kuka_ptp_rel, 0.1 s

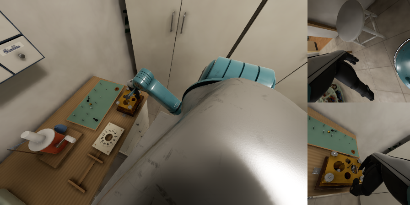R joints 3 16 3 131 2 -93 25, 414 -312 877, 1 0 -100, 94 -35 0, 19, tips 17 23 107, 17 71 108, 6 44 74. L joints -17 36 -34 101 7 -83 80, 103 306 611, -63 -10 -77, -52 -68 51, 96, tips 15 12 123, 21 -106 124, 4 -106 125. Torso joints 320. Base. Camera 103 -59 1364, 31 -46 -83, -83 -56 0

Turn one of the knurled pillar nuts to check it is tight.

R: PTP_REL {A1 -0.20, A2 0.66, A3 -0.62, A4 0.58, A5 2.30, A6 0.36, A7 -1.89}
R: GRIP(19.0)
